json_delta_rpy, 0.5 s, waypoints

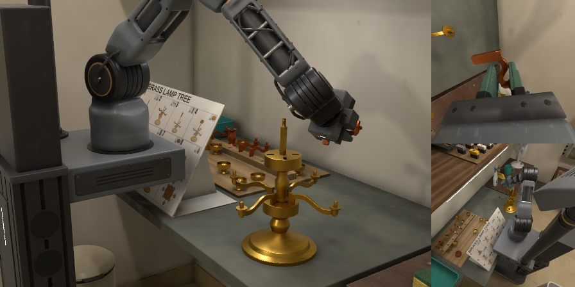R 393 -400 257, 81 26 -53, 51 14 85, 23. Base. Camera -419 -1150 533, 53 80 -28, 84 -55 1

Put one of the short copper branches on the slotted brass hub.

{"arm": {"position": {"x": -136.2, "y": -34.5, "z": 21.5}, "rotation": {"roll": 8.2, "pitch": -22.9, "yaw": -33.6}, "grip": 0.00}}
